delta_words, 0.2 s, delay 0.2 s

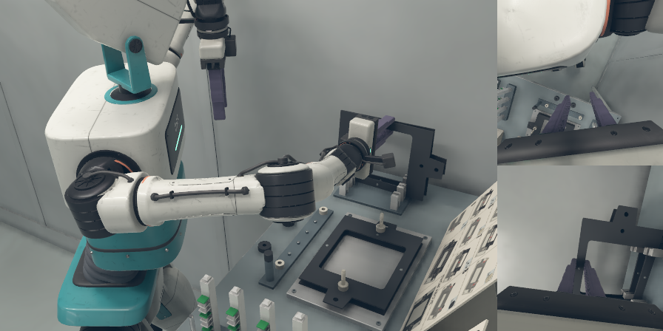R 282 660 1182, 56 11 82, -7 99 -9, 19. L -98 559 1123, 0 100 0, 2 0 100, 48. Base. Camera 828, -3 53 84, 100 6 0

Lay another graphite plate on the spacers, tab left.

R up 32 tipaway 0 close 10 L right 0 B500500500
